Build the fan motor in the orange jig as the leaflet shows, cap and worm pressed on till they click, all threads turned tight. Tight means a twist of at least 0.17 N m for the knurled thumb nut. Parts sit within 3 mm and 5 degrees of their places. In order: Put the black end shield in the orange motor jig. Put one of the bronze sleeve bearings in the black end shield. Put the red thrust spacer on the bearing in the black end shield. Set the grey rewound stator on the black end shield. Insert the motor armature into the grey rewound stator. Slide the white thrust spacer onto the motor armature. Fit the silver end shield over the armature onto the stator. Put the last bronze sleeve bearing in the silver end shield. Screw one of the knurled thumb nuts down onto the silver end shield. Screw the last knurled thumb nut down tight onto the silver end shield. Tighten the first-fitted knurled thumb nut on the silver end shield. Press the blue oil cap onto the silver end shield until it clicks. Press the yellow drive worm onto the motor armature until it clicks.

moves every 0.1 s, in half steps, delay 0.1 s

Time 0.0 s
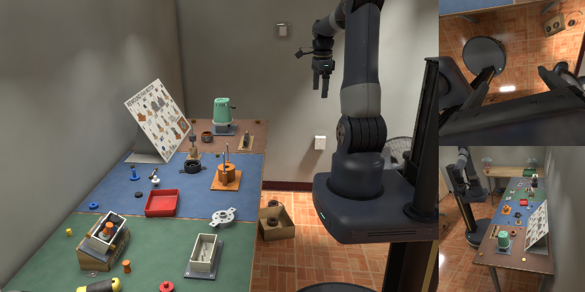C524 R591597589500600500498500600110e593508510

hold
B503497500
B509488500
B518476500
R496502505 B526466500
B532458499
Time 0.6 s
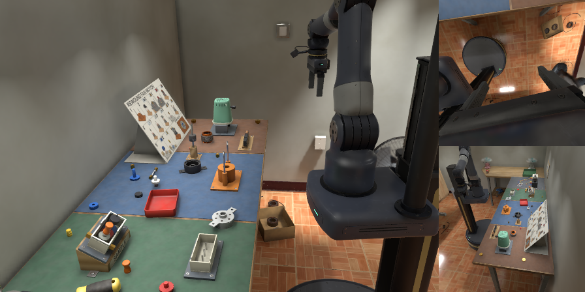C524 R586597595500600500498500600110e589508514

B535455499
B535455500
B532458500
B527464500
B520474500
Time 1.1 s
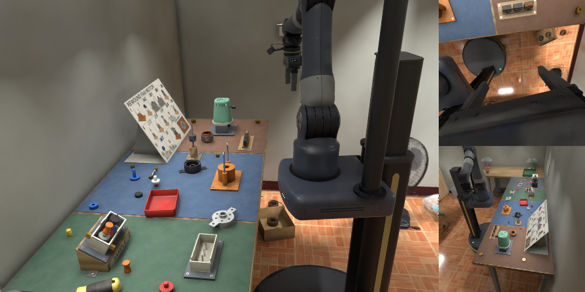C524 R567597619500600499498501600110e570508538

B511486500
hold
hold
hold
hold
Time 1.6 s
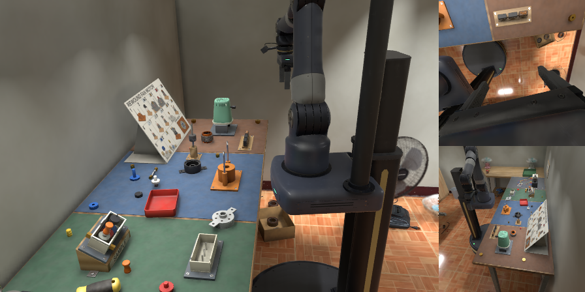C524 R563597624500600500498500600110e565508545

hold
hold
R480510489500502500492
R459520480
R436532469500506500500
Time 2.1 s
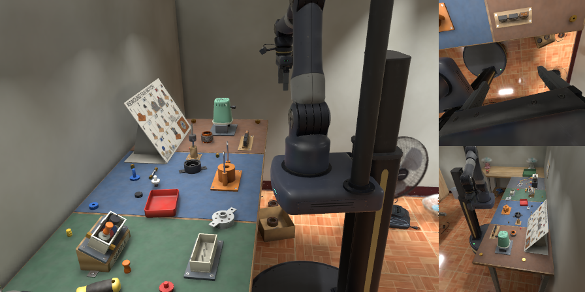C524 R561598624500600499499501600109e565508545

R422540459500512500500
R414544455500514500500
R414542458500514500500
R413544456501516502500
R413544456501516502500
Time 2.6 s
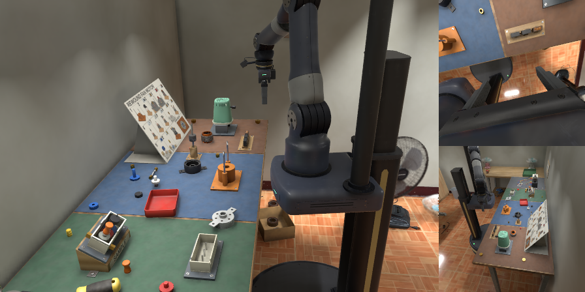C524 R541609613500600500509500600102e560508543

R413544456498514501500
R416544457498514501500
R416544457501516502500
R414544458501516502500
R414544458498514501500
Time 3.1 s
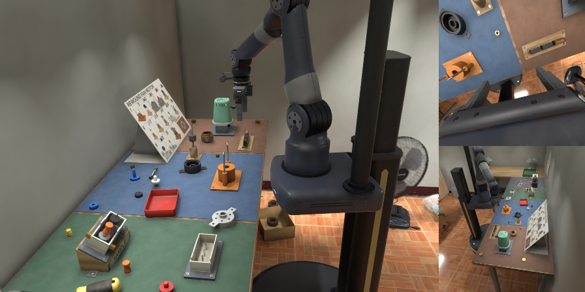C524 R515622600501600500525500597102e552509545

R414544458498514501500
R414544458501514502500
R413544456501516502500
R414544458498516501500
R414544458498514501500
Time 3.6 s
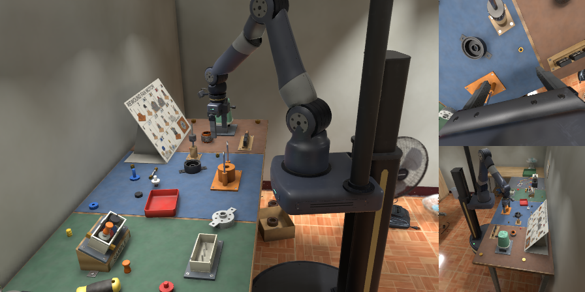C524 R491634589501600500539499592102e537514549

R413546456500514503500
R416544457501514502500
R425546463501514502500
R439550469498510501500
R463544482498506501500
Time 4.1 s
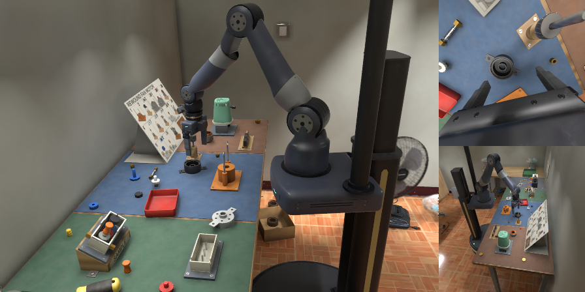C524 R469647578501600501550499586102e518523550

R487530495
R499514498
R502504499
hold
hold
hold
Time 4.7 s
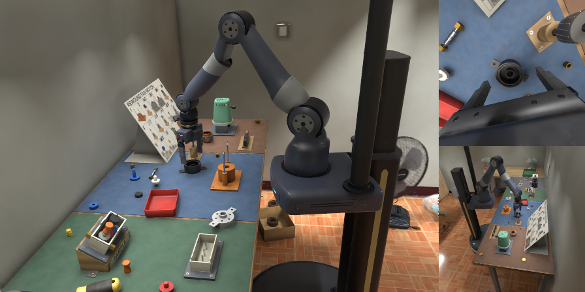C524 R466653576500600500552500586102e512528551

hold
R503498500
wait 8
R501514494500500500486
R501530487500498500500
R500542490
R501546494
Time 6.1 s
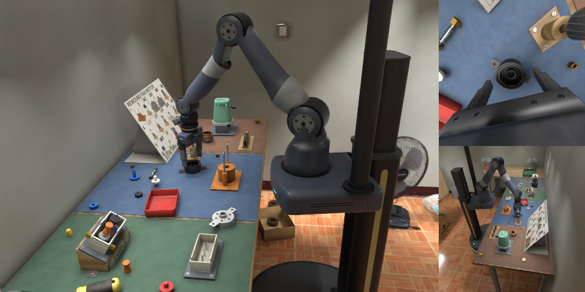C524 R466658574500600500551500586088e510530551

R502536499
R502522499
hold
hold
R503498500500500500460
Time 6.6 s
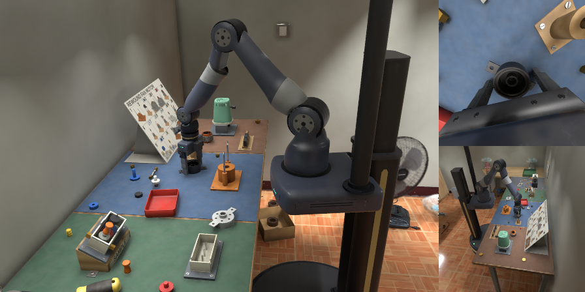C524 R466665574500600500551500586088e506534553

R503500500500500500460
R500500500500500500460
hold
R502498499500500500460
R503498500500500500460
R501498502501500502460
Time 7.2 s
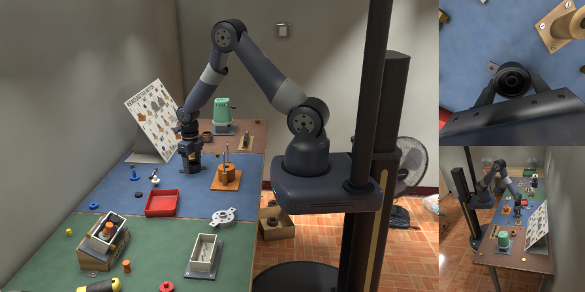C524 R466665574501600500551500586068e506535553

R500498500501500502490
R502498499500500500490
R502500499500500500490
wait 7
R502476499500494500500
R502450499500488500500
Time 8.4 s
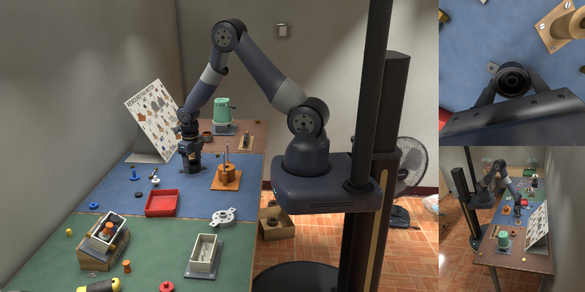C524 R466665574500600500551500586068e506534553

R500424500500474500500
R503404500500458500500
R511396495500452500500
R521400485500452500500
R538416471500452500500
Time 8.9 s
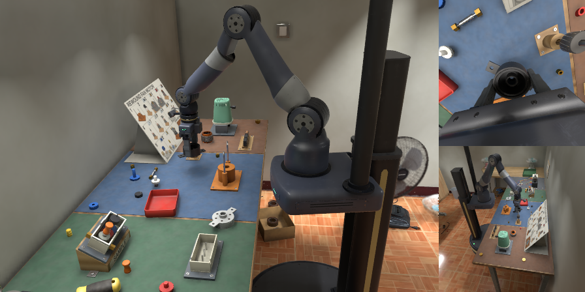C524 R467644574500600500524500597068e518523547

R556430458499450498500
R571446448499450498500
R577460443500452500500
R581470441500452500500
R582476442500452497500
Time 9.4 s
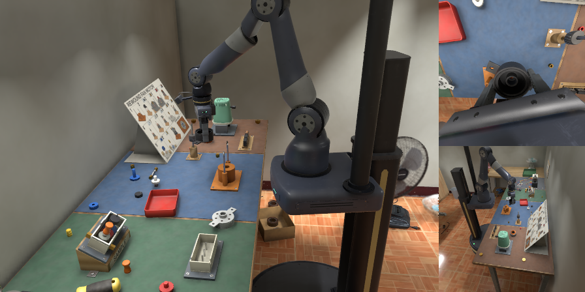C524 R482626562499600500477500597068e539510535

R572488449500454497500
R558502457499460498500
R535514473500474500500
R515520490500490500500
R504514499
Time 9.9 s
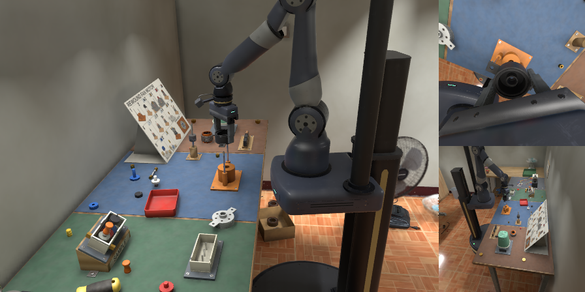C524 R499625549500600501443499582068e555506527

R501504502
hold
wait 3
R498500501
hold
R498500501
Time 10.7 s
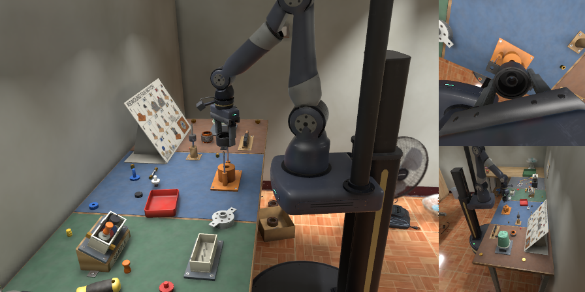C524 R499627549500600500442500581068e553506527

hold
hold
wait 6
R500504500
R502508499
R503510500
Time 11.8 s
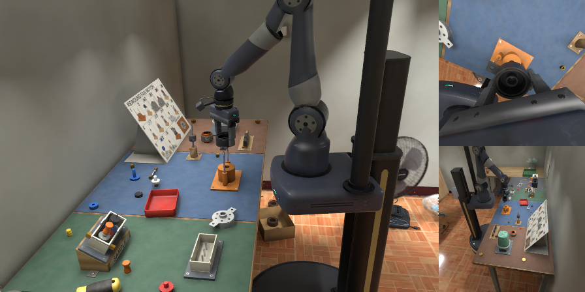C524 R499627549500600500442500581068e553506528

R501510502
R500510500
R500510500
R500508500
R501508502
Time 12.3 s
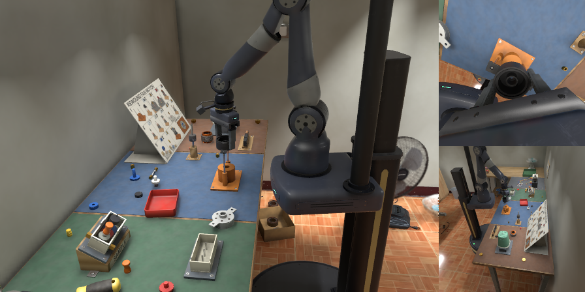C524 R499630549500600500442500581068e550507529

R501510502
R500510500
R500510500
R500508500
R500506500
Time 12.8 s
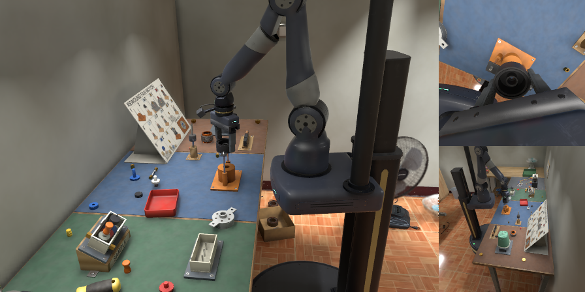C524 R499633549500600500442500581068e548507530

hold
hold
hold
R501514502
R501528502
R500536500
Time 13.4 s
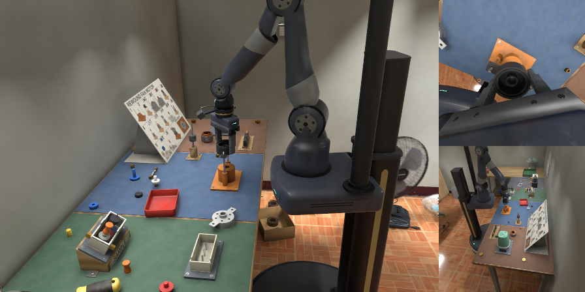C524 R499634549500600501442500581068e545508531

R500536500
R500536500
R501534502
R501534502
R500532500
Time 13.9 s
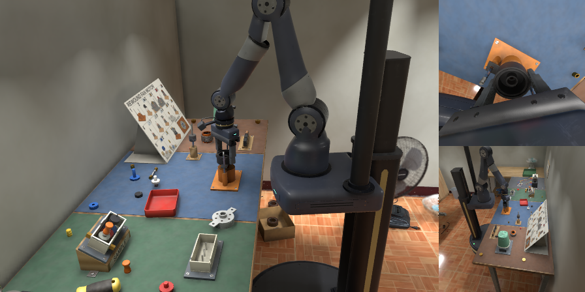C524 R499645549500600500442500581068e535511535

R500518500
R502504499
hold
hold
R500500500500498500514
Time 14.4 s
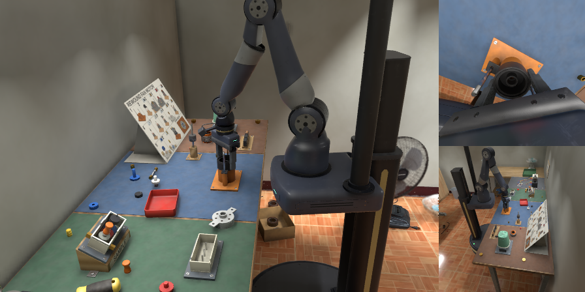C524 R499650549500600500442500581068e531513536

hold
hold
R501498502
hold
hold
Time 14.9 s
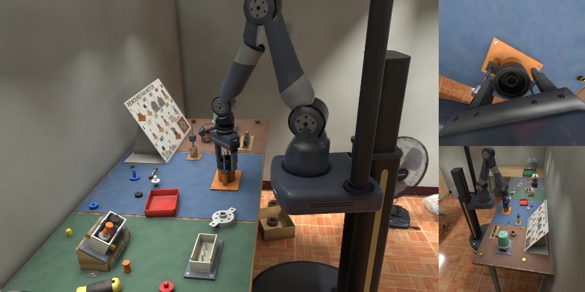C524 R499650549500600500441500581082e531513536

R500500500
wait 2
R500476500
R500452500
R503426500
R498416501500502500468
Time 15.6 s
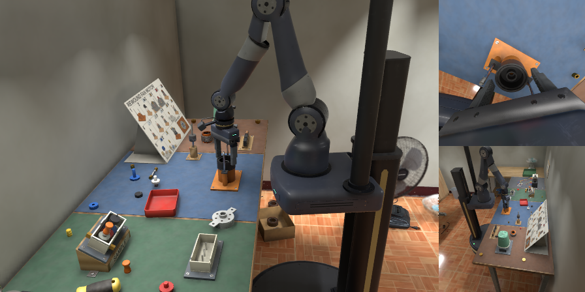C524 R499643549500600501441500581082e536511534

R483428507498508501500
R462450512497518502500
R435482522496536505500
R412506528496552508500
R403520532497558510500
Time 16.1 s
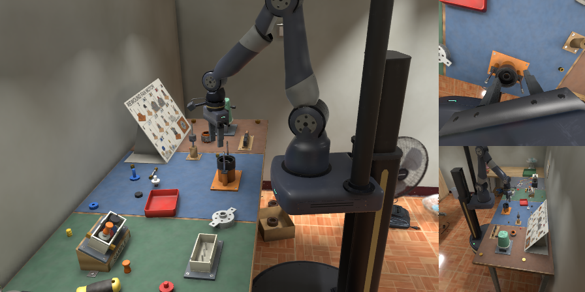C524 R488629553497600499459500591050e545508531

R403524532497560510500
R401526533498560511500
R402526535501560512500
R405526535502560510500
R404526534504560512500
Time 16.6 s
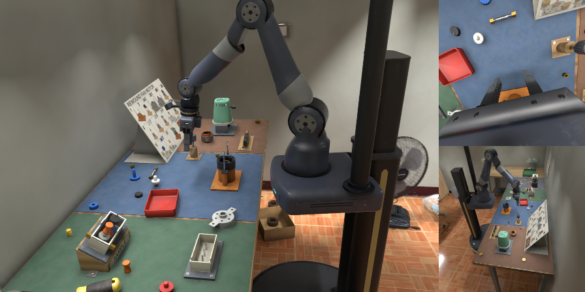C524 R461636562488599502515500599050e525516539

R404524534504560512500
R403524536505562511500
R406524537507560510500
R408524536507560510500
R408524536507560510500
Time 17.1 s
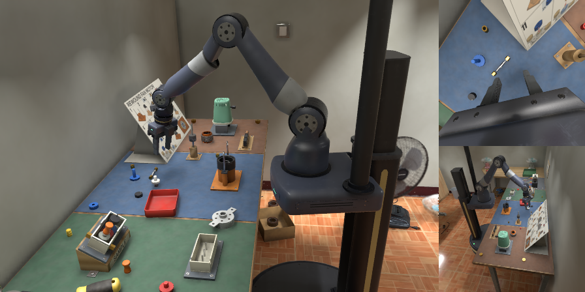C524 R437643571484598514562499578050e507529542

R408524536509560509500
R408524536510560508500
R411524536511560505500
R421530534510554503500
R435536526508544504500
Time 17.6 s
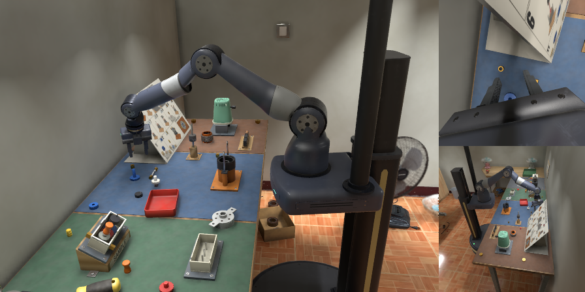C524 R410651582493595530596499527050e488553544

R462534515505528504500
R485526506
R497512502501502502500
hold
hold
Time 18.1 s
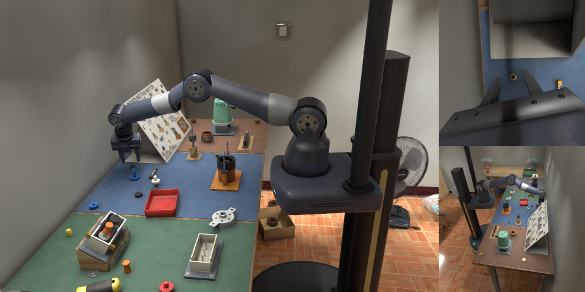C524 R402658585497594534600500509050e480572545

hold
R503498500
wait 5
R503514498500500500486
R504528495
R502528496
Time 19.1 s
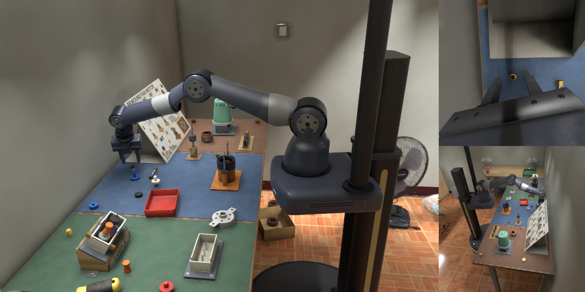C524 R402659585497594534600500510049e480572545

R502518499
hold
R503502500
R502498499500500500464
hold
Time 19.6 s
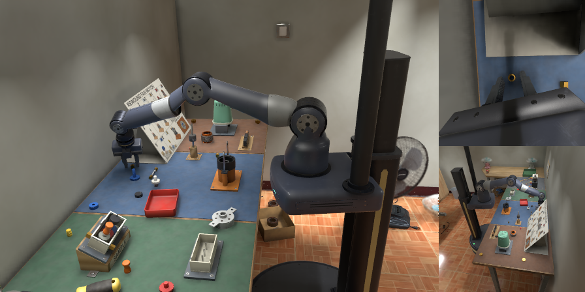C524 R403664584497594534600500510036e480575545

hold
hold
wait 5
R503498500
R504498499
hold
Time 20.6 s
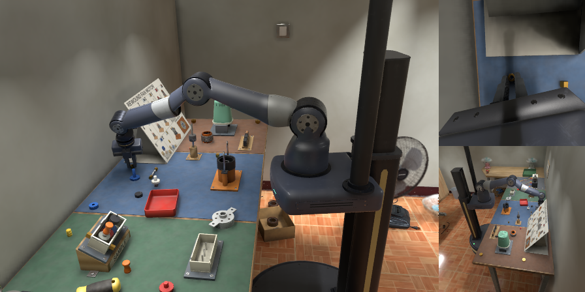C524 R403664584497594534600500510015e480575545

hold
hold
R508474497500498500500
R520452493500496500500
R546442485500492500500
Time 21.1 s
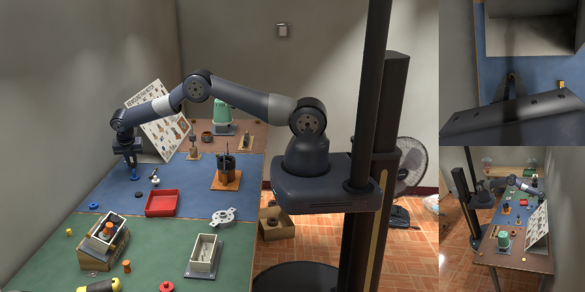C524 R404661584496594534599500511015e480572545

R575448474500488500500
R592458467500486500500
R599470464499486498500
R601478463499486498500
R601478463499484498500
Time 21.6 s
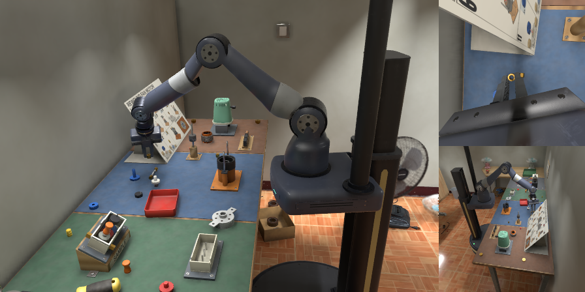C524 R423650577492594534598500521015e493544541

R602480465500484497500
R602480465500486497500
R602480465500486500500
R602480465500484500500
R601480466499484498500
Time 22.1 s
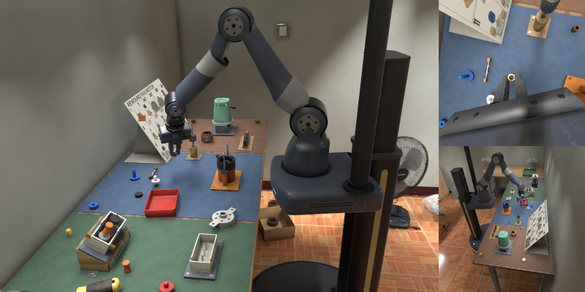C524 R453644566487594532593500537015e511524535

R601480466499486498500
R599480464499486498500
R601478463499486498500
R599478464500486500500
R601482466502484499500
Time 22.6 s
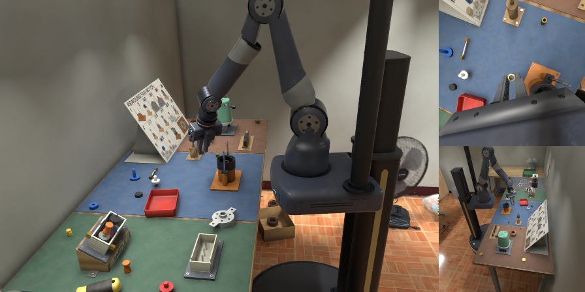C524 R480638556483594530587500550015e532512530

R590492468499486498500
R575502474499488498500
R547514484
R520522493
R504518499
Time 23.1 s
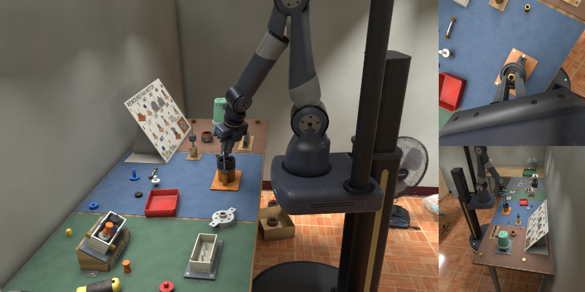C524 R500638549480594528581500559015e549507526

R500506500
hold
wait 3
R500500503
R498500504
hold
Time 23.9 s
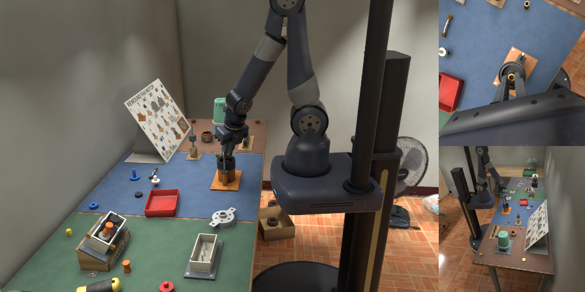C524 R500639549480594528581500558015e546507526

R500500500
hold
hold
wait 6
R500504500
R500508500
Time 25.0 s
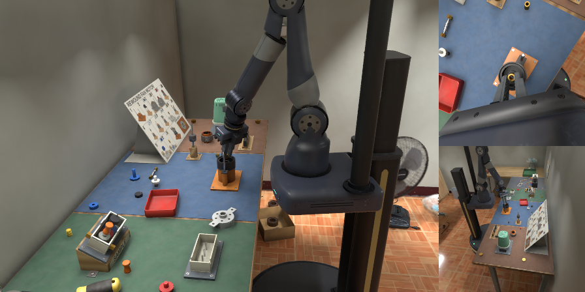C524 R500639549480594528581500558015e546507526

R498508501500498500500
R498508501
R501508502
R501508502
R500508500
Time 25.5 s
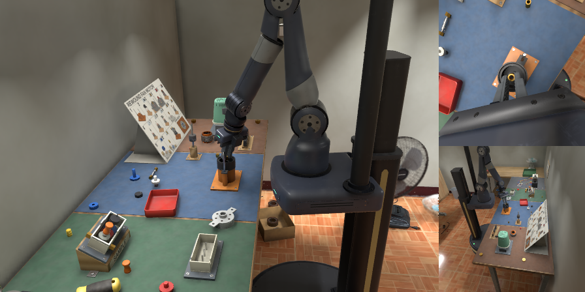C524 R499642549480594528581500559015e543508527

R500508500
R500508500
R501508502
R501508502
R500500500
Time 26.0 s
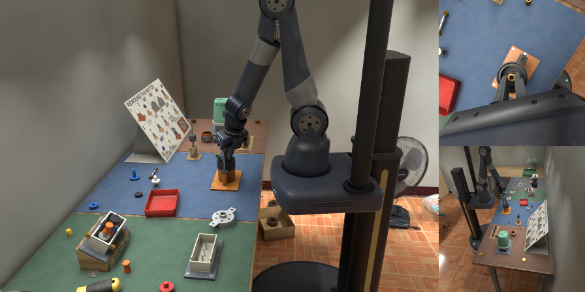C524 R499644549480594528581500559015e540509527

hold
hold
hold
hold
R501498502
R501500502500496500500
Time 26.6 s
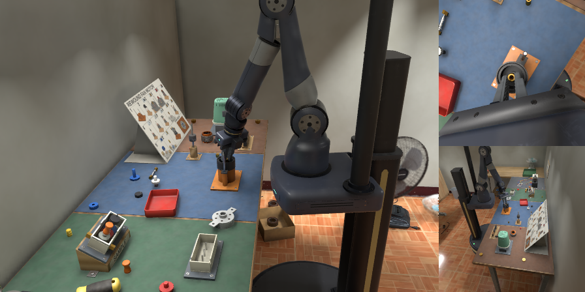C524 R499644549480594528581500559015e540509527

R501502502500486500500
R503506500500476500500
R503506500500472500500
R500506500500478500500
R500502500500488500500
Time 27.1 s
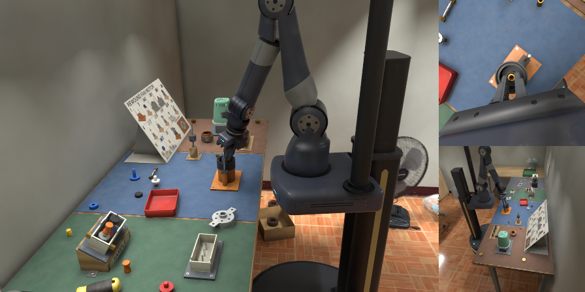C524 R500645549476594524570500571015e540509529

R500500500
hold
hold
R500500500500502500510
R500500500500500500506
hold
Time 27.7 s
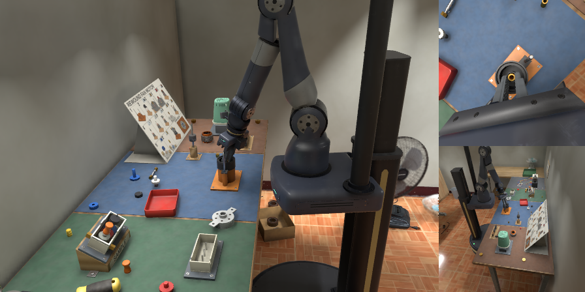C524 R500645549475594523567500574021e539509529

R501500502
hold
hold
R501478502
R500454503500502500529
R499432506
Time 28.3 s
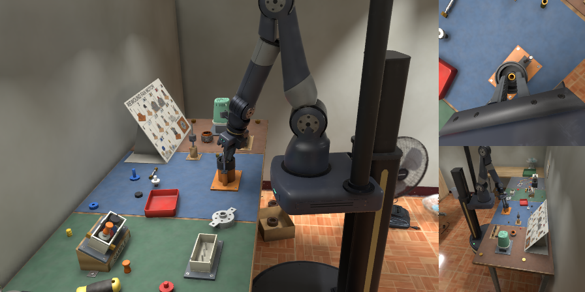C524 R500644549475594523567499575021e542509529

R496418508500502500500
R487422526498510497500
R475438552495520496500
R466460570494528495500
R463476580494532495500
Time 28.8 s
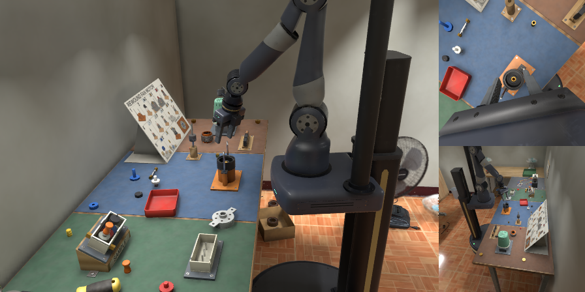C524 R496624555478595523573500569050e562505524

R458490583494532495500
R458498583494532495500
R460502585492532496500
R461504584493532497500
R460504582493532497500
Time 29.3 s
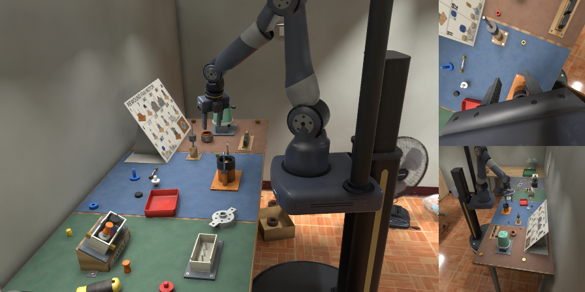C524 R485622578490597521590500544050e546508534

R460504579493532497500
R460506582493532497500
R457506582492532499500
R458508579492532499500
R460510579493532500500
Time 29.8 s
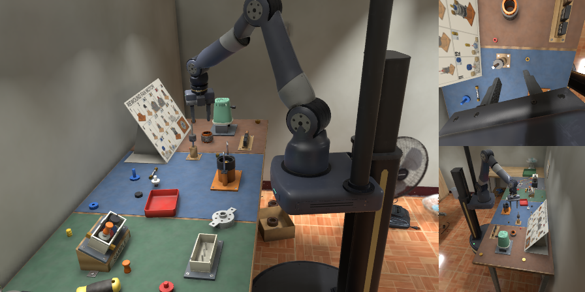C524 R474623600498599515599500514050e530517549

R460518579493532500500
R461526576491532501500
R464542567492532503500
R469558556492532503500
R481574535492532503500
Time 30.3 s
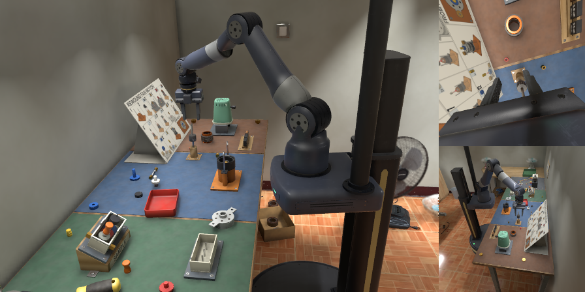C524 R463630621502600506599500483050e518532567

R492586516493530505500
R498586501495522503500
R500582497498514501500
R502564499
R502542499
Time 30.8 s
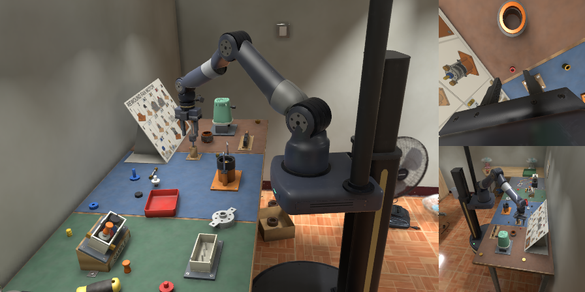C524 R460653626501600500592499460050e510547576

R502518499
hold
hold
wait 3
R502498496
hold
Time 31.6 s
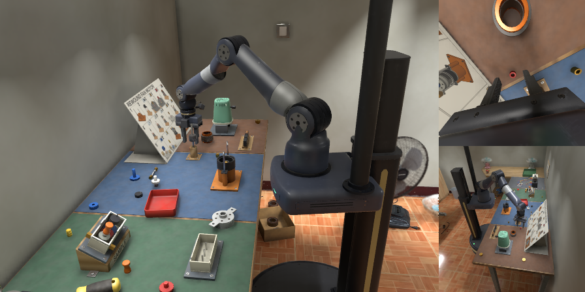C524 R460659626500600501592500460050e509550578

hold
hold
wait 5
R500514497498500501486
R498530494
R498532494
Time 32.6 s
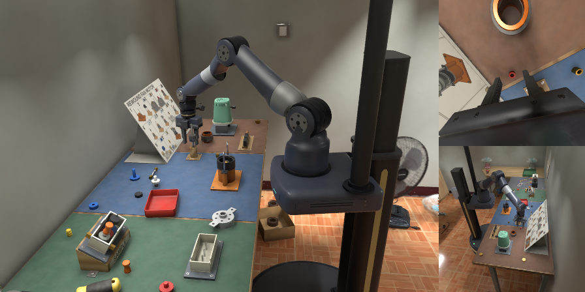C524 R460661626500600500592500460043e509551578

R499522496
R502510499
hold
hold
R502498499500500500464
hold
